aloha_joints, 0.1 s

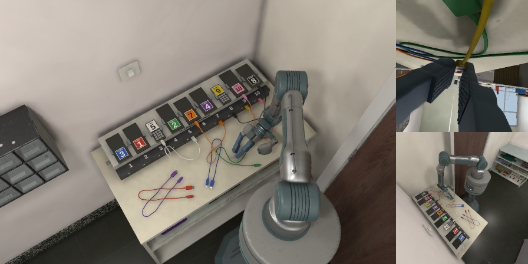R joints 36 76 95 -135 -65 15, 417 -85 837, -8 85 -52, -99 -2 12, 10. Torso joints 346. Base. Camera -120 429 2403, 42 -24 -88, -55 -84 -3
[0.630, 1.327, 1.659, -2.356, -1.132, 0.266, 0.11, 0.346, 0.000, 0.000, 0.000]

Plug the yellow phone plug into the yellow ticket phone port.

[0.631, 1.316, 1.666, -2.360, -1.138, 0.271, 0.00, 0.346, 0.000, 0.000, 0.000]
